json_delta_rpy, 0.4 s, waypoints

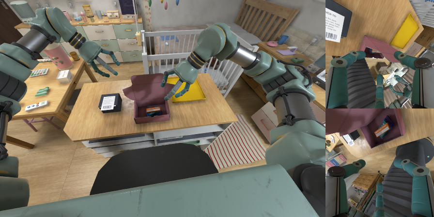R 440 -90 279, -2 54 -84, -84 -46 -28, 76, tips 0 -46 147, 39 23 146, -40 23 147. L 620 169 295, -2 -54 -84, 84 -47 28, 75, tips 0 46 147, 40 -23 147, -40 -23 147. Base. Camera 101 -10 623, 59 -9 -80, -14 -99 0

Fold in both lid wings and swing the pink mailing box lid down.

{"right": {"position": {"x": 134.4, "y": -51.7, "z": -3.3}, "rotation": {"roll": -0.1, "pitch": 0.0, "yaw": 0.0}, "grip": 0.54, "thumb": {"thumb_x": 0.0, "thumb_y": 0.0, "thumb_z": -0.1}, "index": {"index_x": -0.2, "index_y": -0.2, "index_z": 0.0}, "middle": {"middle_x": 0.3, "middle_y": -0.1, "middle_z": 0.0}}, "left": {"position": {"x": 1.5, "y": -32.6, "z": -51.3}, "thumb": {"thumb_x": 0.0, "thumb_y": -0.3, "thumb_z": -0.1}, "index": {"index_x": 0.4, "index_y": -0.1, "index_z": 0.0}, "middle": {"middle_x": -0.4, "middle_y": -0.1, "middle_z": 0.0}}, "base": {"forward": 0.0, "left": 0.1, "turn_left": 0.0}}
